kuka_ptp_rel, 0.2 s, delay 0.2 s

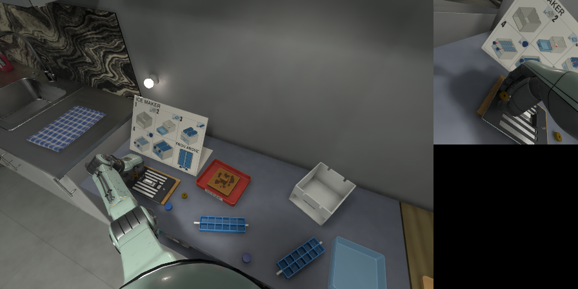R joints -22 42 43 -34 -68 69, 782 174 44, 1 0 -100, 78 -63 1, 24, tips 19 33 148, 31 77 150, 8 76 149, -14 51 67. Torso joints 721. Base. Head -18 47. Camera 106 -24 881, 65 -21 -73, -31 -95 0

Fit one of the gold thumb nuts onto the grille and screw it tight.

PTP_REL {A1 0.45, A2 -0.96, A3 2.03, A4 1.46, A5 0.59, A6 -3.73}
GRIP(29.2)
SET_thumb({thumb_x -0.1, thumb_y 1.3, thumb_z -0.1})
SET_index({index_x 0.9, index_y -1.1, index_z 0.3})
SET_ring({ring_x 0.0, ring_y 0.0, ring_z 3.6})
